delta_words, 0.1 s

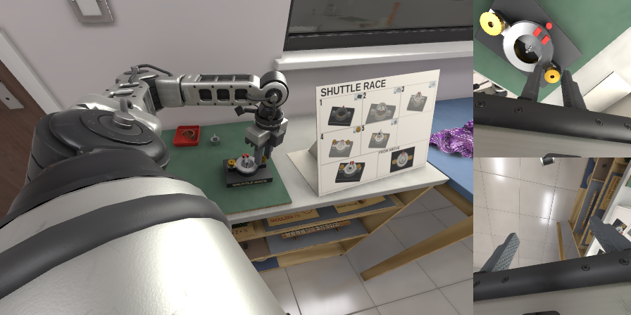R 299 74 -24, 0 100 0, -57 0 82, 110. L 78 374 378, 0 100 0, 76 0 65, 30. Base. Head 55 45. Camera 446, 0 70 71, 100 0 0

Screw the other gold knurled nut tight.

L right 0 ccw 17 close 4 B500500500
